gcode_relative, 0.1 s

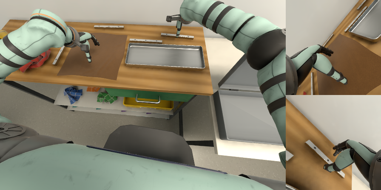R 711 -70 884, 0 0 -100, 100 0 0, 51, tips 13 11 105, 17 85 105, 4 64 105. L 472 304 930, 0 0 -100, -100 0 0, 81, tips 13 10 103, 18 -89 104, 3 -89 105. Base. Head 10 58. Camera 142 13 1310, 38 9 -92, 17 -99 -3

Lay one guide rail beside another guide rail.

T1 G91 G1 X-0.1 Y-0.1 Z-1.6 A0.0 B0.0 C0.0 S47.5
